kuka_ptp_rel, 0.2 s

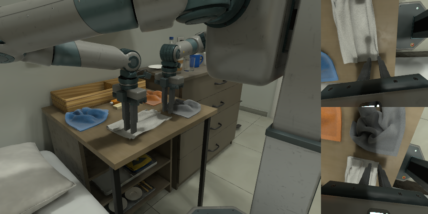R joints 71 24 -99 127 -117 88 9, 409 -50 803, 4 0 -100, -99 -10 -4, 24. L joints 78 44 -111 137 60 -78 15, 386 187 803, 4 0 -100, -99 -10 -4, 25. Torso joints 714. Base. Camera -176 597 1160, 65 -67 -37, -72 -70 -1

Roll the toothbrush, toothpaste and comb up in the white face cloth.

R: PTP_REL {A1 -0.19, A2 -0.14, A3 -0.17, A4 -0.12, A5 -0.12, A6 0.03, A7 0.03}
L: PTP_REL {A1 0.38, A2 -0.13, A3 -0.64, A4 -0.55, A5 0.80, A6 0.83, A7 -0.46}
